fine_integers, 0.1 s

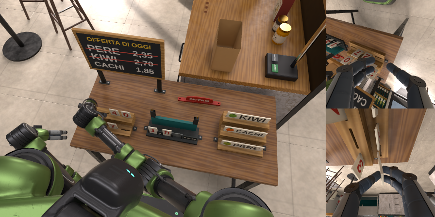R 461 391 985, 5 41 -91, -100 0 -6, 0, tips 0 -6 144, 12 9 146, -12 10 146. L 338 464 1007, 41 -36 -84, 0 92 -40, 25, tips 0 22 145, 12 -21 146, -12 -21 146. Base. Camera 59 -91 1991, 45 10 -89, 19 -98 -2
46085,39077,98506,-19719,19552,3709,0,0,-573,14390,1151,925,14613,-1152,982,14595,33750,46379,100659,-1196,26703,-5546,2549,0,2204,14540,1151,-2054,14615,-1151,-2054,14615,0,0,0

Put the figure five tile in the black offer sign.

46212,34931,102141,-19862,19582,3846,0,0,2386,12319,1152,-1748,13180,-1152,-1480,13247,33752,46360,100663,-1197,26711,-5535,2566,0,2231,14506,1151,-2089,14625,-1151,-2089,14625,11,-11,-3
